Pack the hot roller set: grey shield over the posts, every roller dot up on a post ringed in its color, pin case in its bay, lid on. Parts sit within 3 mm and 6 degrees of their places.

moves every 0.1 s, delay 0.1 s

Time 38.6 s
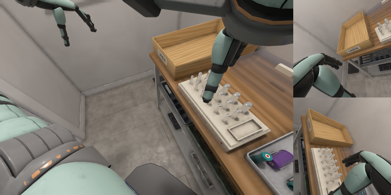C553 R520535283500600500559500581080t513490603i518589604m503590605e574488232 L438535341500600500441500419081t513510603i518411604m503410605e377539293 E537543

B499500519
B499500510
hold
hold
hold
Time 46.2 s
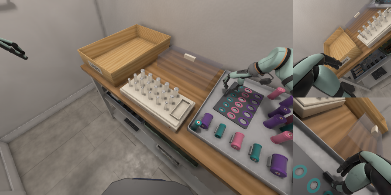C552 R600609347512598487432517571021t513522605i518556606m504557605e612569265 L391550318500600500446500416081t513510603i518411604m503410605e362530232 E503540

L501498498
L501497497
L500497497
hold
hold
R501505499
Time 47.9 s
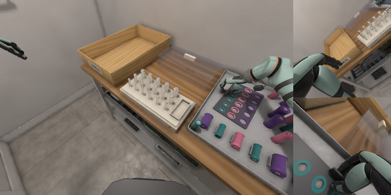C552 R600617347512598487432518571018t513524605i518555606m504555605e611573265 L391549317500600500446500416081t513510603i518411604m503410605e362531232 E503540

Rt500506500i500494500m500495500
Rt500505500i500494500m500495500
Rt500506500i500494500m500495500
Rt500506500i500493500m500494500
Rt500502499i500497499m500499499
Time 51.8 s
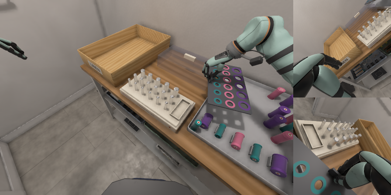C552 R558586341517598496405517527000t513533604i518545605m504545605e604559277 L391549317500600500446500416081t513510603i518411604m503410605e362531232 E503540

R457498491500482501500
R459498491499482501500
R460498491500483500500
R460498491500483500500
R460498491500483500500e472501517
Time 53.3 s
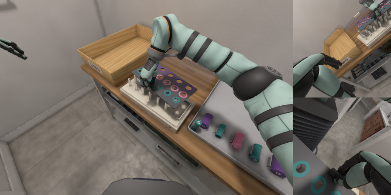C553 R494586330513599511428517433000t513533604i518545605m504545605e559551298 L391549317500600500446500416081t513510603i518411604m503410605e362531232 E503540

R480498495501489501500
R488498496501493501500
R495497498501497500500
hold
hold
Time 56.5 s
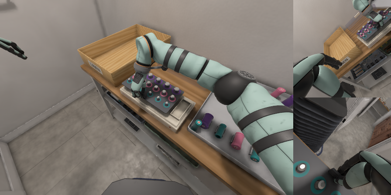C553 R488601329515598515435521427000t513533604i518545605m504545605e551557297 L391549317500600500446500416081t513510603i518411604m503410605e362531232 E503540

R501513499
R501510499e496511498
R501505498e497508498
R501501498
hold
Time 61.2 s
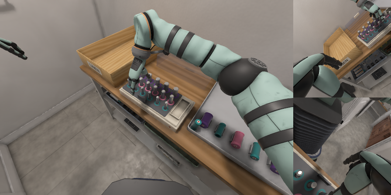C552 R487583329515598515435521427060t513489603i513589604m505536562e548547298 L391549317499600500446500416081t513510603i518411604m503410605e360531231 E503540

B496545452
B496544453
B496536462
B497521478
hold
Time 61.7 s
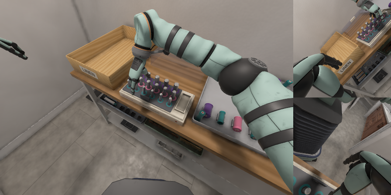C552 R489584329516598515435522427060t513489603i513589604m505536562e554547298 L392550317501600500446500416081t513510603i518411604m503410605e365530232 E503540

hold
hold
hold
hold
hold
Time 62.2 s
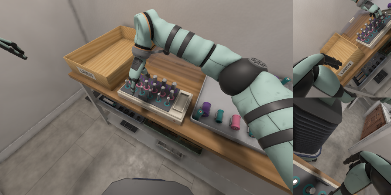C552 R488584329515598515435521427060t513489603i513589604m505536562e551547298 L391550317500600500446500416081t513510603i518411604m503410605e362531232 E503540

hold
hold
hold
hold
hold
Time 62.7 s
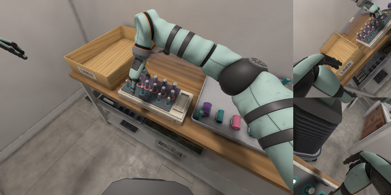C552 R488584329515598515435521427060t513489603i513589604m505536562e551547298 L391549317500600500446500416081t513510603i518411604m503410605e362531232 E503540

hold
hold
hold
hold
hold
hold
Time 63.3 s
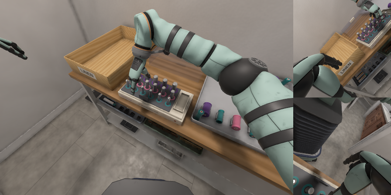C552 R488584329515598515435521427060t513489603i513589604m505536562e551547298 L391549317500600500446500416081t513510603i518411604m503410605e362531232 E503540

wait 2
E488499
E462495
E430491
E407489
E403489
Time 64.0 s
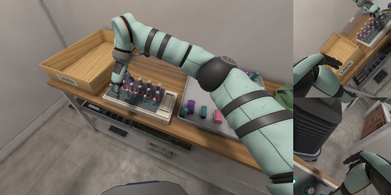C550 R464585324511598518454521414060t513489603i513589604m505536562e532548309 L373550290500600500467500406081t513510603i518411604m503410605e364532200 E489539

E420491
hold
hold
hold
hold
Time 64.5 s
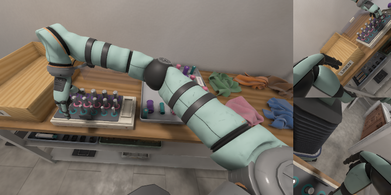C547 R438586312506598520479521405060t513489603i513589604m505536562e509550316 L360552254500600500494500400081t513510603i518411604m503410605e376533165 E473537

hold
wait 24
R513498501501503502500t500504501i500490502
R525498503502507503500t500510501i500484502
R537499506502511505500t500512501i500484501
R547499508503514506500t500513500i500488500
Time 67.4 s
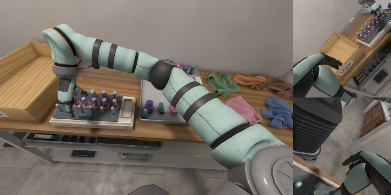C547 R445586313504597522472523407047t513496605i513576606m505536562e521554322 L360552254500600500494500400081t513510603i518411604m503410605e377533165 E473537

R552499508503515506500t500512500i500489500
R553499508503516506500t500512500i500495500
R553499508503516506500t500506500e560518502
R552499508503516506500t500507500i500492499m500500499e559517496
R553499509503516506500t500499500i500498500m500501500
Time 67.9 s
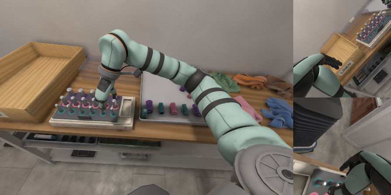C547 R473586318499596529443523421026t513512605i513565605m505536562e555564325 L360552254500600500494500400081t513510603i518411604m503410605e376533165 E473537

R553499509503516506500t500500499i500499500m500500501
R553500509503516506500t501512498i501490498m500500499
R553499509504516506500t500502500i500501500m500499500
R553499508504516506500t499500501m500500501
R552499508503516506500i499506501m500500501e556501462
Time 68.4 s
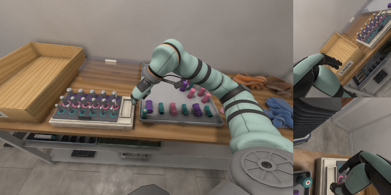C547 R501586323496593536419519444017t513518604i514559605m505536562e590567312 L360552254500600500494500400081t513510603i518411604m503410605e376533165 E473537

R552500509503516506500t500499500e551502457
R553500509504516506500e546504453
R552499509504516506500e539511451
R551499509504516506500e529518452
R552499509504517505500e522521452
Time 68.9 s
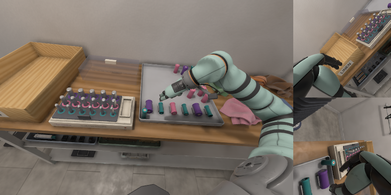C547 R529586328496590543405509472021t513516604i513563605m505536563e613573285 L360552254500600500494500400081t513510603i518411604m503410605e376533165 E473537

R553501509504517505500
R550507508504516505500
R544515507503514504500
R532524506502509502500
R520532504
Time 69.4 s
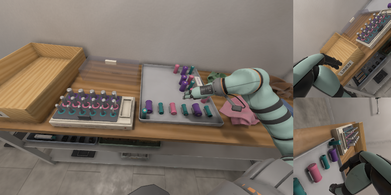C547 R554591333499587550400500499021t513516604i513563605m505536563e617586263 L360552254500600500494500400081t513510603i518411604m503410605e376533166 E473537

R510534501
R504533500
R502527499
R501518499
R501509499
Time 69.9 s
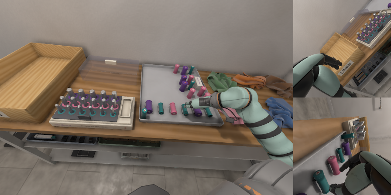C547 R558609334500587550400500500021t513516604i513563605m505536563e615592255 L360552254500600500494500400081t513510603i518411604m503410605e376533166 E473537

hold
R500499499
hold
hold
hold
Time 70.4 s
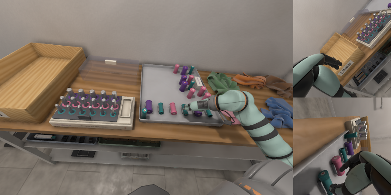C547 R558610334501587550400500500021t513516604i513563605m505536563e615592255 L360552254500600500494500400081t513510603i518411604m503410605e376533166 E473537

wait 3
R500505500
R500512500500500501500
R500515500
R500516499
R500513499
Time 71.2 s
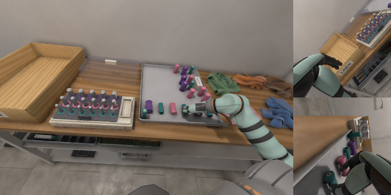C547 R558617335500587550400499500021t513516604i513563605m505536563e613595253 L360552254500600500494500400081t513510603i518411604m503410605e376533166 E473537

R501510499
R501505499
hold
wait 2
Rt500505500i500495500
hold
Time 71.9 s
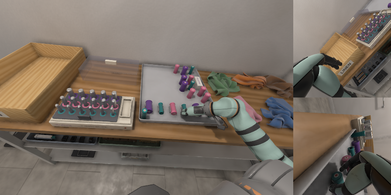C547 R558620334500587550400499500021t513516604i513563605m505536563e613596252 L360552254500600500494500400081t513510603i518411604m503410605e376533166 E473537

Rt500505500i500495500
Rt500504500i500494500
Rt500504500i500495500
Rt500504500i500494500
Rt500502500i500496499
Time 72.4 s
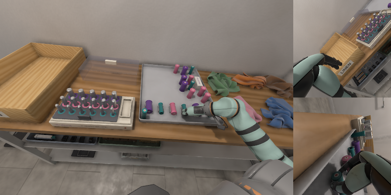C547 R558620334500587550400499500012t513522605i513556606m505536563e613596252 L360552254500600500494500400081t513510603i518411604m503410605e376533166 E473537

Rt500506498i501492497m500500498
Rt501511497i502489496m500500497
hold
R501493499t500512497m500500497
R501483499
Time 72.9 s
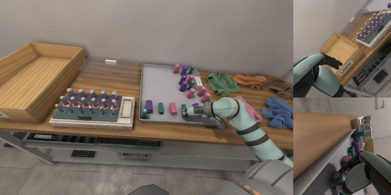C547 R558620334500587550400499501010t513522604i513554605m505536560e613596252 L360552254500600500494500400081t513510603i518411604m503410605e376533166 E473537

R500470500m500500497
R500457500
R500450500
R499448499t502511497m500500497
R495449499
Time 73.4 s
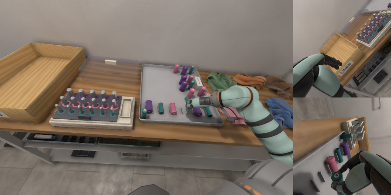C547 R557599334500587550400500501010t512522604i513554605m505536556e617587260 L360552254500600500494500400081t513510603i518411604m503410605e376533166 E473537

R487451498
R476458498496500501500m500501498
R464468498489501502500
R457479498484502503500
R454489497483503503500
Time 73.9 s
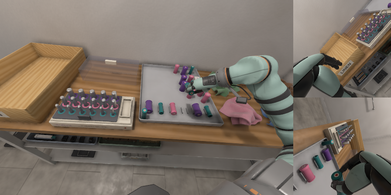C547 R544578333499592540400499502011t513523604i513554605m505537553e615572281 L360552254500600500494500400081t513510603i518411604m503410605e376533166 E473537

R453496497483503503500
R452498497483502504500e474487541
R452498496482502504500e468496541
R451499497482502504500e463503539
R451499497483502504500e459509536
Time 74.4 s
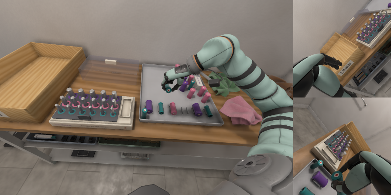C547 R518576331497600507400496508011t513523604i513554605m505538553e600564304 L360552254500600500494500400081t513510603i518411604m503410605e376533165 E473537

R451499497483502504500
R451500496482502504500
R450499496483503504500
R451500496483503503500
R451500496483502504500
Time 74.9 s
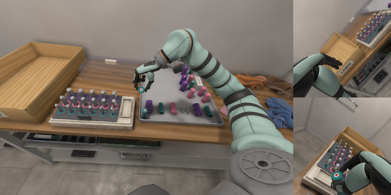C547 R491576328492596474401495515011t513523604i513554605m505538553e576570318 L360552254500600500494500400081t513510603i518411604m503410605e376533165 E473537

R451501497483502504500
R451501497482503503500
R451501496482503503500
R451501495483503504500
R451502495483503504500
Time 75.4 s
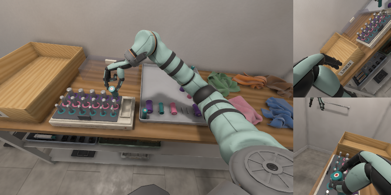C547 R464576326486581443402497521011t513523604i513554605m505538553e551576322 L360552254500600500494500400081t513510603i518411604m503410605e376533165 E473537

R451502495483503503500
R453502496484503503500
R455502496484503503500
R463504496487503503500
R476507496493502502500
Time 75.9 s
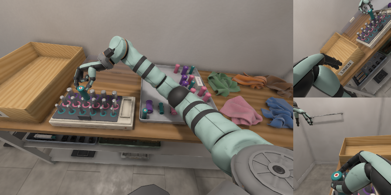C547 R438576324479559422403500525011t513523604i513554605m505538553e529577319 L360552254500600500494500400081t513510603i518411604m503410605e376533165 E473537

R488507497497501501500
hold
hold
R501499499
hold
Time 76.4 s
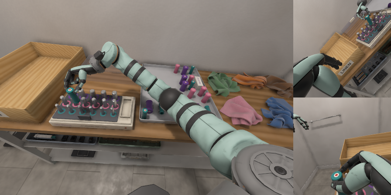C547 R433579323478555419404500527011t513523604i513554605m505538553e526578317 L360552254500600500494500400081t513510603i518411604m503410605e376533165 E473537

R501503499500500501500
R502510499498500502500
R502514499497500502500
R502513500e497510494
R502512500
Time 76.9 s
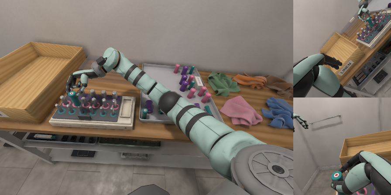C547 R433584323477552418404499527011t513523604i513554605m505538553e526582315 L360552254500600500494500400081t513510603i518411604m503410605e376533165 E473537

R502512499
R501514499
R501519499
R502520499
R502516499
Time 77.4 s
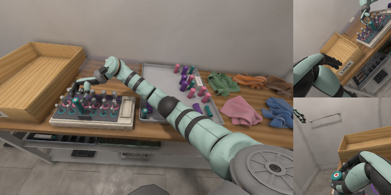C547 R433594323477552418404499527011t514523604i513554605m505538553e526587313 L360552254500600500494500400081t513510603i518411604m503410605e376533165 E473537

R501510500
R501504500
hold
hold
R502499499t500508498i500492498
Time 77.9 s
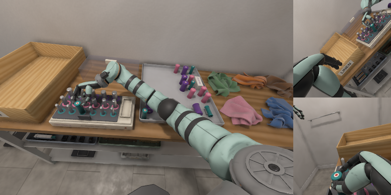C547 R433597323477552418404499527011t514523604i513554605m505538553e526587313 L360552254500600500494500400081t513510603i518411604m503410605e376533165 E473537

Rt500503499i500497499
R501498499t500499500i500501500
R501496500t500499500i501501500
R502491503t500498500i500502500
R504484506t500498500i500502500
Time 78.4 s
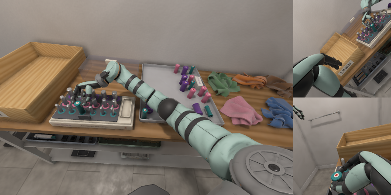C547 R433596324477552418404499527014t513520604i513556605m505538553e526587313 L360552254500600500494500400081t513510603i518411604m503410605e376533165 E473537

R506478506t500495500i500506500m500500502
R511476506m500499505
R525481508501499500500i500504500m500500505
R541489511503497500500m500500505
R549495511503496500500m500500505
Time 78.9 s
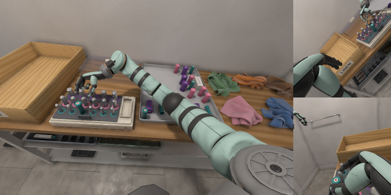C547 R444587329478554419403499525021t513516604i513562605m505537558e534583318 L360552254500600500494500400081t513510603i518411604m503410605e377533165 E473537

R551497511503495499500
R552498512504495499500
R552498511504495499500m500500501e532495503
R551499511504495499500e530494502
R551499511504494499500e531490502
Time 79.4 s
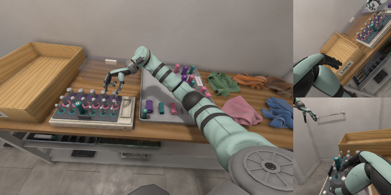C547 R472587335485560422402498517021t513516604i513563605m505537562e554581320 L360552254500600500494500400081t513510603i518411604m503410605e376533165 E473537

R552499511504494499500e531488501
R552498512504495499500e530487499
R552498512505495499500
R552499511504495499500
R552499511504495499500
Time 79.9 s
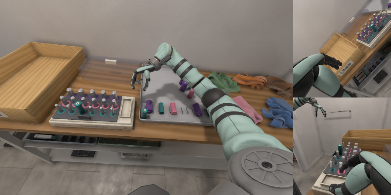C547 R500587342493567426400498509021t513516604i513563605m505537562e571574319 L360552254500600500494500400081t513510603i518411604m503410605e376533165 E473537

R551500511504495499500
R547506510504495499500
R542514509504495499500
R531524506
R519532504
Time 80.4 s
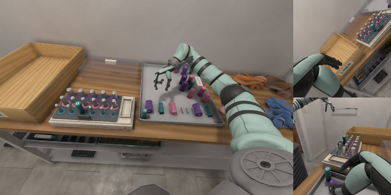C547 R523593348498572430400499501021t513516604i513563605m505537562e581568316 L360552254500600500494500400081t513510603i518411604m503410605e376533165 E473537

R509535502
R503533500
R501526498
R501518498
R501509499
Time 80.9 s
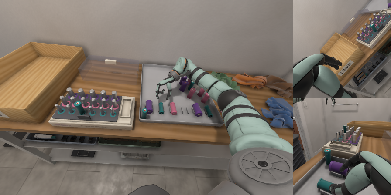C547 R525610348499572430400499501021t513516604i513563605m505537562e580574315 L360552254500600500494500400081t513510603i518411604m503410605e376533165 E473537

hold
R500499499
hold
R500500499
R501505499
R501511498
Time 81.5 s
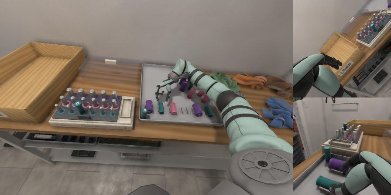C547 R525612348499572430400499501021t513516604i513563605m505537562e579575315 L360552254500600500494500400081t513510603i518411604m503410605e376533165 E473537

R501515498
R501515499501501500500
R500513499
R500510499
R501505499
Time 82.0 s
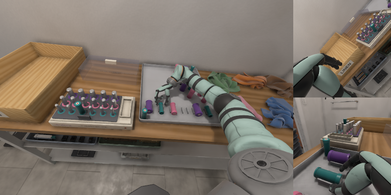C547 R525620348498572431400499502021t513516604i513563605m505537562e578578314 L360552254500600500494500400081t513510603i518411604m503410605e376533165 E473537

hold
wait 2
Rt500505500i500496500
hold
Ri500496500
Rt500504500i500496500
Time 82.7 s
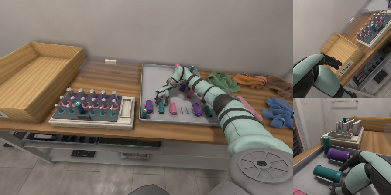C547 R525620348499572431400499502016t513519604i513560605m505537562e578578314 L360552254500600500494500400081t513510603i518411604m503410605e376533165 E473537

Ri500495500
Rt500499500i500499500
Rt500503499i500497499
Ri501496499m500500497
R500493499t500505499i501495499
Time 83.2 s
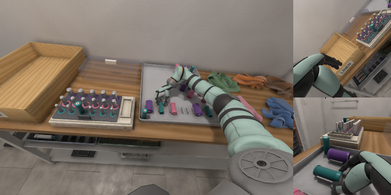C547 R525620348499572431400500502013t513521604i513557605m505537562e578578314 L360552254500600500494500400081t513510603i518411604m503410605e376533165 E473537

R500482499
R501470498i500496499m500500497e505492501
R501458499e505487502
R500451499499500500500t500505499i500495499m500500498e505482504
R500448499t501506499m500500498e504479505
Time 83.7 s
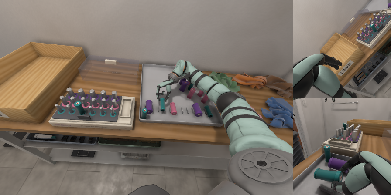C547 R525606348499573431400500502011t513522604i513556605m505537557e581572315 L360552254500600500494500400081t513510603i518411604m503410605e376533165 E473537

R495448498t501507499i501494499m500500498e500481505
R488449496t501508498i501492498m500500498
R480458493503498502500t501509498i501491498m500500498
R475470491508495505500
R471480490512493507500t501505499i501494498m500501498
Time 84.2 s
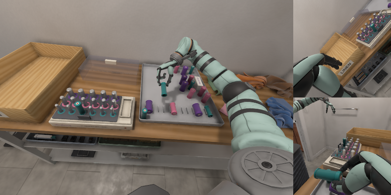C547 R518581347499575434400498499010t513523604i513555605m505537554e580564318 L360552254500600500494500400081t513510603i518411604m503410605e376533165 E473537

R468488489513492508500t500503500i500497499m500501500
R468493489513491508500i500496499m500500501
R468496489513492508500t500505499
R467497489514492509500t500507498i501494498
R467498489514492509500t501508498i502493498m500500499
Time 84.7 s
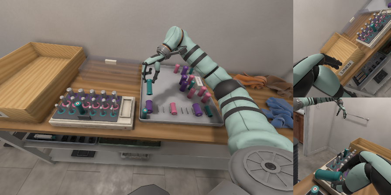C547 R500577342496589454403486481011t513523604i512556605m505537554e572566321 L360552254500600500494500400081t513510603i518411604m503410605e376533165 E473537

R468498489513492508500t501508498i502491498
R468498489513492508500t501509498
R468498489514492508500i501491498e478509503
R468498489514492508500t501510497i501490497m500501499e477508503
R468498489513492509500
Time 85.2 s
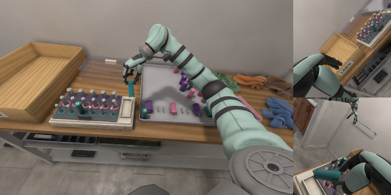C547 R481577337488597478410480461010t513523604i513555605m506537553e561570323 L360552254500600500494500400081t513510603i518411604m503410605e376533165 E473537

R468499488513492509500
R468499488514492508500
R469499489514492508500
R469498489514492508500
R469498490514492508500
